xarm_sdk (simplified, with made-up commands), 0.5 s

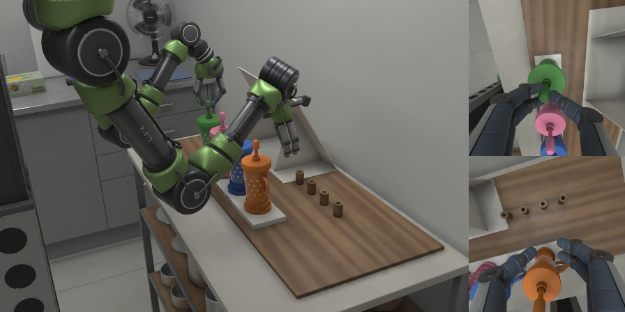R 584 -37 1113, 21 -3 -98, -18 -98 -1, 32, tips 0 -25 145, 12 24 146, -12 24 147. L 513 347 1129, -5 0 -100, 98 -18 -5, 5, tips 0 11 145, 12 -13 146, -12 -10 146. Base. Camera -38 -1155 1698, 35 83 -43, 91 -40 -4
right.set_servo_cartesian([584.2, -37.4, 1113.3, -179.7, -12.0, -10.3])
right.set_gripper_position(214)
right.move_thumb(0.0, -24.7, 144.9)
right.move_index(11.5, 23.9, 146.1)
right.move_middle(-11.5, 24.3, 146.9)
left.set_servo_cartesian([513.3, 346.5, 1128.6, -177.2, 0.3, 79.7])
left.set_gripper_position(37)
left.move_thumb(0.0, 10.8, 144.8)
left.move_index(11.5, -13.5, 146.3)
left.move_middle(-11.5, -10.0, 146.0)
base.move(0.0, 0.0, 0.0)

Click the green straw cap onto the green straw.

right.set_servo_cartesian([584.0, -37.4, 1113.4, -179.7, -12.0, -10.3])
right.set_gripper_position(212)
right.move_thumb(0.0, -24.8, 144.9)
right.move_index(11.5, 24.0, 146.1)
right.move_middle(-11.5, 24.2, 147.0)
left.set_servo_cartesian([512.9, 346.4, 1123.5, -177.0, 0.5, 79.7])
left.set_gripper_position(0)
left.move_thumb(0.0, -0.2, 139.8)
left.move_index(11.5, -3.1, 142.6)
left.move_middle(-11.5, 0.3, 141.6)
